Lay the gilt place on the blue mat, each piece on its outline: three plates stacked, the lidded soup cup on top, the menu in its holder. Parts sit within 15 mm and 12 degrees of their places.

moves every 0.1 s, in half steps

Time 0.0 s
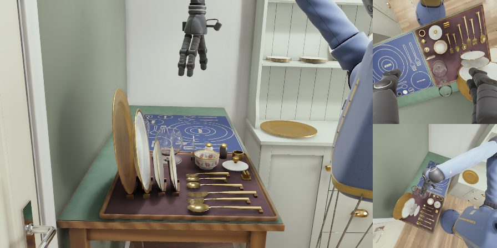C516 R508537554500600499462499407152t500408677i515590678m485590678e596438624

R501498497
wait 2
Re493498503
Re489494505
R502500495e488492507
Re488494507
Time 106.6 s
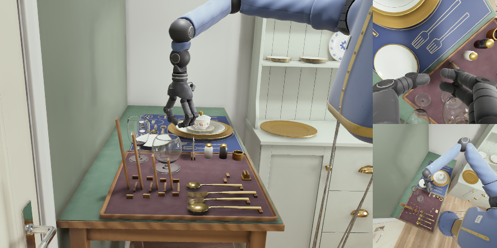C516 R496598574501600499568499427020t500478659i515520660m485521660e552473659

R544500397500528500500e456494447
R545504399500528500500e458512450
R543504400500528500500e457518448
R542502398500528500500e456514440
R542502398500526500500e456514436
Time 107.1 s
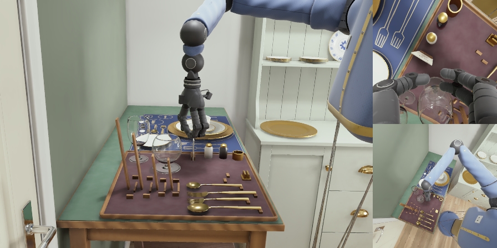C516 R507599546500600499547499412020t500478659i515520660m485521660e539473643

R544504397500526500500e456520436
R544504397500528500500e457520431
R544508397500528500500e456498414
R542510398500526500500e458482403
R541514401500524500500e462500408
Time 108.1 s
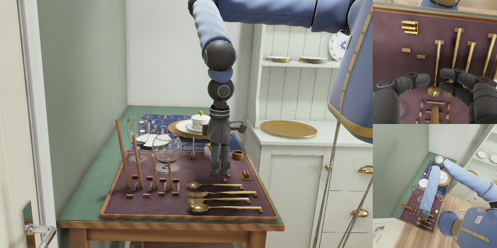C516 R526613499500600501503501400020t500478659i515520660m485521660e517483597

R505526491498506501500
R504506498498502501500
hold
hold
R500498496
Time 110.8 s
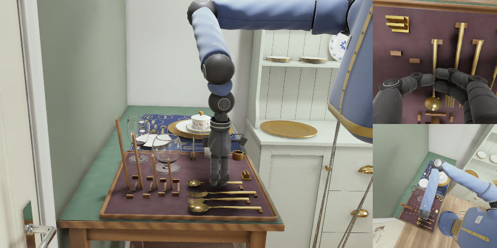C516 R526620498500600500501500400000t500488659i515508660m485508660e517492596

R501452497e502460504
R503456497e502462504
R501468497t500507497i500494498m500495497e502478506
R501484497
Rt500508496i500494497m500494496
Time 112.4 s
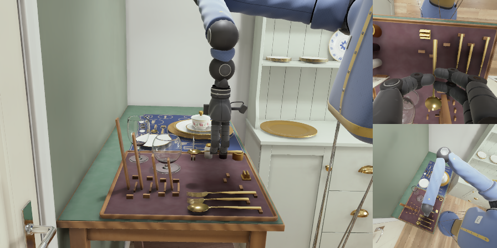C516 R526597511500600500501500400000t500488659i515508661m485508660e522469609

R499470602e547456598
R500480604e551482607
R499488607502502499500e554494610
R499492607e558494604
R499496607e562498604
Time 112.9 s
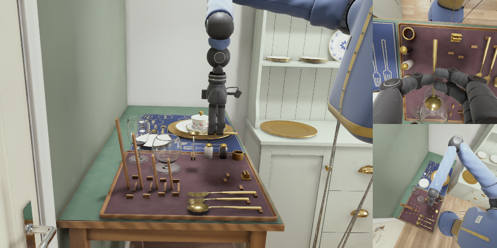C516 R526592540500600500500500400000t500488659i515508661m485508660e537462637

R500498606m500490493e566500598
R500498606e571504598
R500498606e576506594
R499498607e581502592
R498498605e583504585
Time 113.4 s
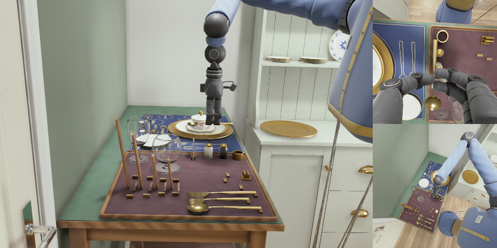C516 R526592570500600500500500400000t500488659i515508661m485508660e557462662

R498496605e581508577
R500496604e587524581
R500498606e590530576
R500500606e588522566
R499496607e586514557
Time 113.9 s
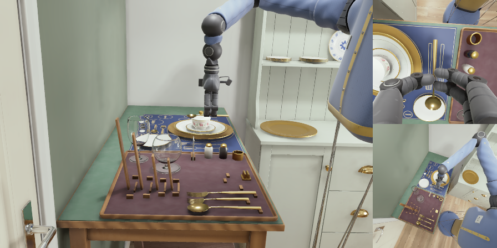C516 R525592600500600500500500400000t500488659i515508661m485508660e581466682

R500496604e583510550
R498498605502502499500e583514548
R498498605m500489492e578516542
R498498605e574516537
R499496607e572518533
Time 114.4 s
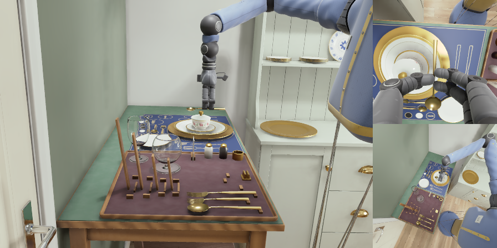C516 R525592630500600499499499400000t500488659i515508661m485508660e603470694

R500496604e565514527
R500496604e562512524
R499496607e556514520
R499498607e551516518
R498496605e542510513
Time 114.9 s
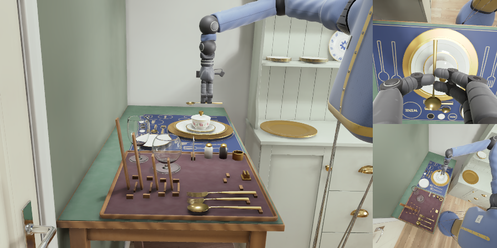C516 R525592659500600499499499400000t500488659i515508661m485508660e619473699

R498496605e537508511
R498500605e530514509
R500504604503502501500e525512507
R500514604e515512505
R499522602e508514503
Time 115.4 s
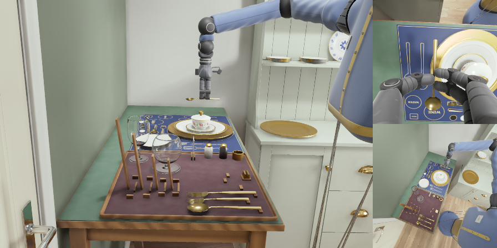C516 R525594689500600500499500400000t500488659i515508661m485508660e627476702

R499536598e494516500
R499552587e487518499
R497570572e480522498
R498582553501500502500e472528496
R500582530e472540496
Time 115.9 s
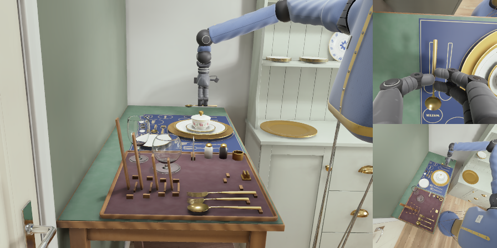C516 R525611712501600499498499400000t500488659i515508661m485508660e624481701

R502570510e485548500
R502548499e486538497
R502528495i500492496m500488491e488518498
R501510493e490510498
Re493506499
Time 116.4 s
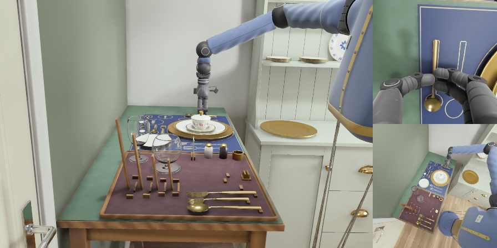C516 R525623713500600500499500400000t500488659i515508661m485508660e622488701

hold
hold
hold
hold
Rt500506497i500495498m500494496
R501496497500498500500t500500499i500499500m500499500
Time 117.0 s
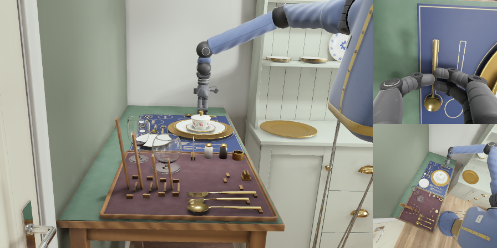C516 R525623713500600500499500400000t500488659i515508661m485508660e622488701

Rt500498500i500502500m500502500
R501490497t500497500i500503500m500503500
R503474497t500496500i500505500m500505500
R502452495500502500500t500490500i500512500m500511500
R504426483t500492499i500510499m500510500
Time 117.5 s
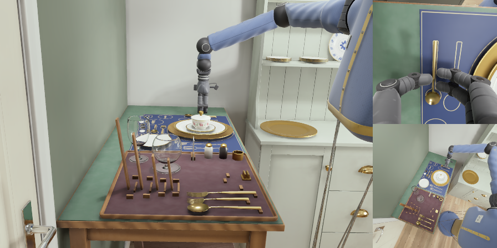C516 R525617713500600500498500400012t500481659i515515661m485515660e624486702

R503408466
R504408442
R505422422e506480500
R504444405e495484498
R504460394e490488498
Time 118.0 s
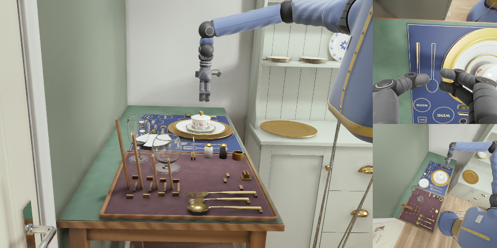C516 R525597694499600500498500400020t500477658i515520660m485520660e630482703

R508474388497498497500e483492496
R508486388t500501500e479498496
R508494388497500499500e476494495
R509498386
R509500386497500499500
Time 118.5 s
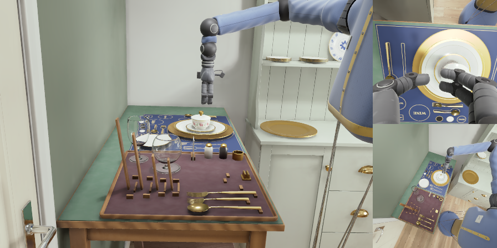C516 R527595665500600499499499400019t500478658i515520660m485520660e625479701

R507500387
R507502387496498500500e459496489
R507502387e456492488
R508502388e447496483
R508502388497500499500e442498481
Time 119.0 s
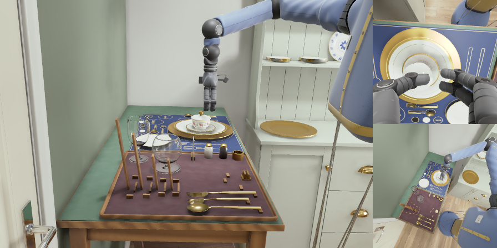C516 R528597634500600498500498400019t500478658i515520660m485520660e611477698

R508500388e441498479
R506500389e438498476
R507502391e435500473
R508500388496500500500e432498467
R508502388e432500465
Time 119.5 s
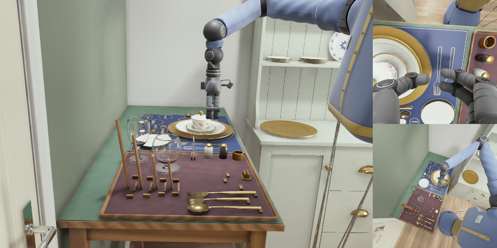C516 R529597605500600496499496400019t500478658i515520660m485520660e591476689

R508502388e428502461
R509502390e422504452
R508500388498498501500e423504450
R508500388e423506443
R509502390497500499500e422508437
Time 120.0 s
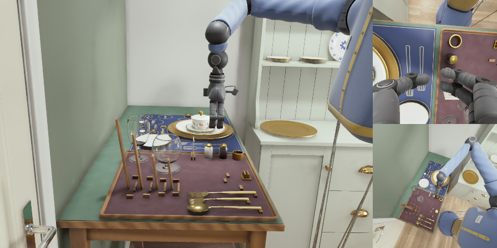C516 R530599575500600496500496400019t500478658i515520660m485520660e567476674

R508500388e422508432
R506502389e426508431
R508504388498498501500e428512424
R508500388496498502500e432510420
R507500391e437510420
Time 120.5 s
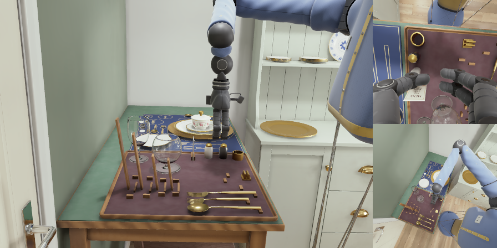C516 R531600545500600494501494400019t500478658i515520660m485520660e545477652

R507502391e437514411
R508502388e440514412
R508502388497500499500e446514405
R508506388e450514404
R509510390
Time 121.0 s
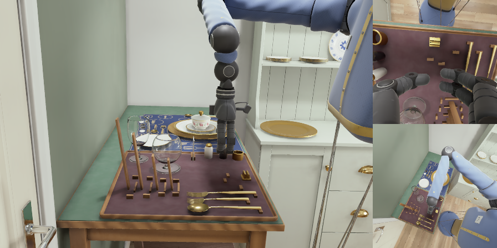C516 R532602515501600493501493400019t500478658i515520660m485520660e527479624

R507514391
R507520391496500502500
R508534399e472536410
R506546411
R505550439
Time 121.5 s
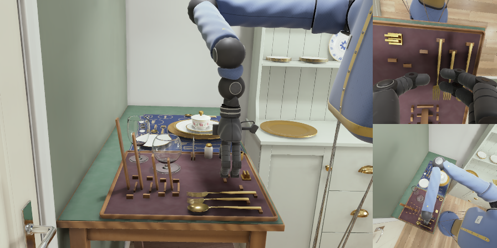C516 R533611489501600492501492400019t500478658i515520660m485520660e517488597

R505544470
R502524490
R501506497498498501500
hold
hold
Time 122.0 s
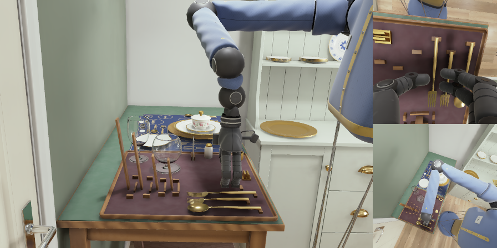C516 R533615487500600491502491400019t500478658i515520660m485520660e516493593

R505514496t500504500i500496500m500496500
R505528496t500505500i500495500m500495500
R503532497i500495500
R501526497t500503500i500495500m500495500
R504518498t500503500i500495500m500495500
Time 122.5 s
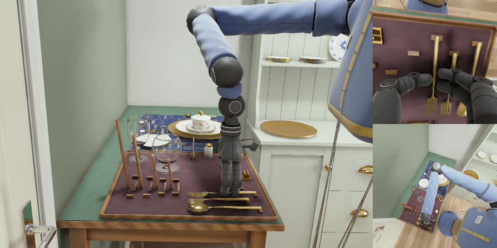C516 R533623487501600492502492400009t500483658i515515660m485515660e516498592

R504508498i500495500m500495500
R501502497t500503500i500495500m500495500
Rt500504500i500495500m500495500
Rt500504500i500499500m500496500
Rt500501499i500498499m500499499
Rt500502498i500497498m500499499
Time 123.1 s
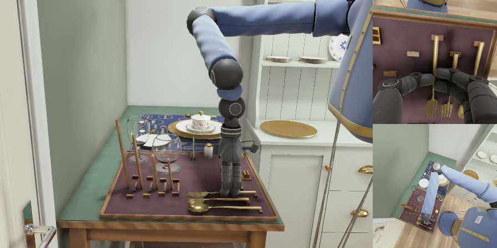C516 R533623487500600491501491400000t500487658i515509660m485508660e516500592

Rt500503498i500495498m500498499
hold
Ri500496499
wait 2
R501488497
R501476497e499476503
R504462498e500470504
R504452498t500505497m500497498
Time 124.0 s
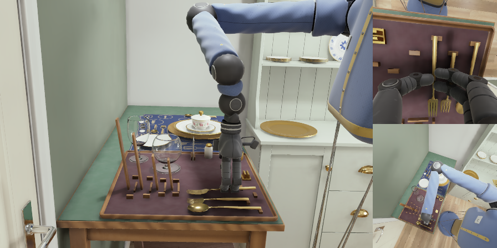C516 R533619487500600491502491400000t500486659i515508660m485508660e516496592

R501456497
R501470497t500506497i500496498m500496498
R501484497
hold
Rt500507496i500495497m500495497
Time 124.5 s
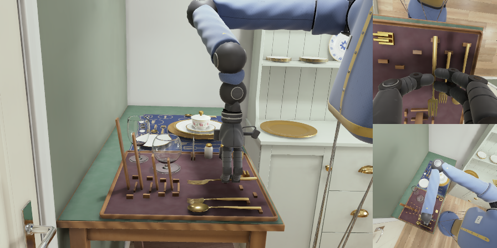C516 R533612487500600491502491400000t500487659i515508660m485508660e516491593

hold
Rt500508495i500494497m500494497
hold
R504494498t500509494i500493496m500493496
R502476499
